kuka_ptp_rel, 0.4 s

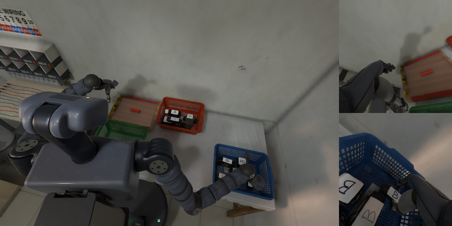R joints -25 23 70 89 9 -72 42, 78 -750 786, 1 3 -100, -22 -97 -3, 38, tips 16 24 124, 22 87 129, 6 66 126, -10 43 56, -22 42 51. L joints 67 30 -58 113 42 -102 63, 542 94 1048, 0 0 -100, -100 0 0, 96, tips 15 12 123, 21 -106 124, 4 -106 125, -13 -107 122, -28 -104 102. Torso joints 721. Base. Camera -150 -250 1780, 60 -2 -80, -1 -100 2

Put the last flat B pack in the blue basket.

R: PTP_REL {A1 0.60, A2 -0.47, A3 -0.73, A4 -1.95, A5 -0.74, A6 2.23, A7 0.23}
R: GRIP(23.4)
R: SET_thumb({thumb_x -0.9, thumb_y 0.9, thumb_z 0.6})
L: PTP_REL {A1 0.03, A2 -0.08, A3 -0.03, A4 -0.08, A5 -0.02, A6 -0.01, A7 -0.01}
